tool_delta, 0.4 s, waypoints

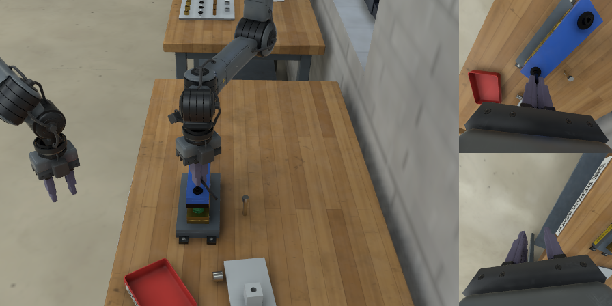R -380 820 887, 0 100 0, 81 0 58, 36. L -56 796 915, 0 100 0, 86 0 51, 5. Base. Camera 963, 1 62 79, 100 -2 0

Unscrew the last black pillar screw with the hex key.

R500500500 L500499504500500500495 B500500500
